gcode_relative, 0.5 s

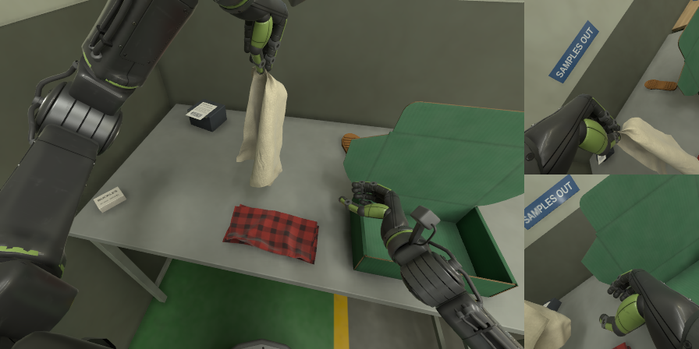R 474 -118 169, 53 78 -33, 82 -57 -1, 40, tips 15 20 124, 21 74 125, 4 75 126, -13 75 122, -27 77 109. L 537 103 423, 22 9 -97, -91 39 -17, 0, tips 15 -34 124, 21 -47 125, 5 -44 124, -13 -47 122, -28 -49 110. Base. Head 12 47. Camera 101 16 596, 67 14 -73, 21 -98 0

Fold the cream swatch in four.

G4 P0
